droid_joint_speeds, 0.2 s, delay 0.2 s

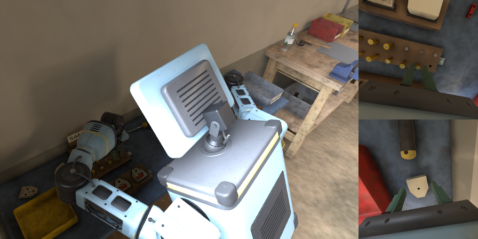R joints 117 52 -94 84 90 -85 -47, 570 -360 42, 0 0 -100, 98 -19 0, 64. L joints 123 17 -99 86 -85 83 -123, 536 53 61, 0 0 -100, -19 -98 0, 21. Torso joints 390. Base. Camera -72 498 973, 40 -61 -68, -79 -61 7

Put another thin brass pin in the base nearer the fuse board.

[0.00, 0.00, 0.00, 0.00, 0.00, 0.00, 0.00, 0.41, -0.01, -0.01, 0.00, -0.02, 0.00, 0.00, -0.01, 0.81, 0.000, 0.000, 0.000, 0.00]
